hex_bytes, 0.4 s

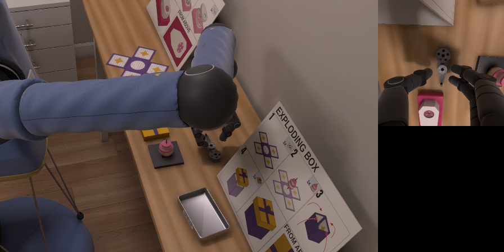R 150 1191 1150, 0 100 -1, -96 0 -28, 39, tips 0 -31 176, 15 30 178, -15 30 178. Base. Camera 1239, 5 71 71, 100 -6 0

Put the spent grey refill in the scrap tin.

8018118297FD7FE7E3C518008167FB8007F67FB800807800800800800
